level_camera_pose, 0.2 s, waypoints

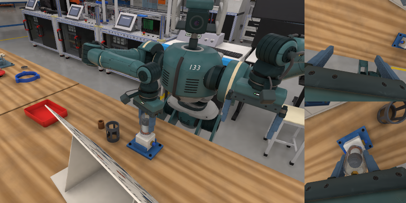R 5 451 571, 0 100 -1, -66 0 75, 44. L 278 316 423, 0 100 0, -83 0 56, 110. Base. Camera 560, 3 52 85, 100 -6 0
R501613393500600499434500575044 L569579356500600500417500556110 B500500500

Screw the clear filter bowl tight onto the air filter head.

R501613393500600499478501598034
